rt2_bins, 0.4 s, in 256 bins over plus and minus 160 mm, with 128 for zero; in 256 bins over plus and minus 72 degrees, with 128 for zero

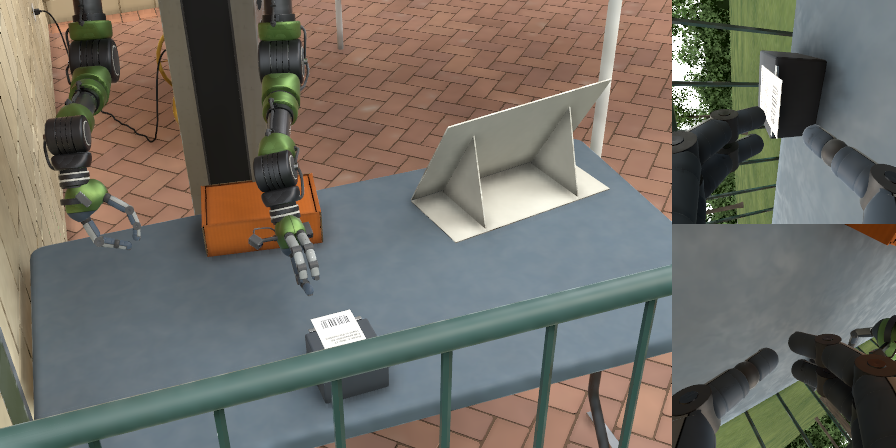R 628 -14 866, 13 70 -71, -58 63 52, 8, tips 0 -13 146, 12 12 147, -12 12 146. L 706 358 837, 86 41 -31, -28 -13 -95, 28, tips 0 23 146, 12 -22 147, -12 -22 147. Base. Camera 2005 628 1876, -81 -13 -57, -12 99 -5

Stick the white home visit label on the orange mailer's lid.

0 128 128 128 128 128 128 240 128 128 128 128 128 128 128 128 128 142 147 119 128 128 128 199 128 128 128 128 128 128 128 128 128 128 128 128
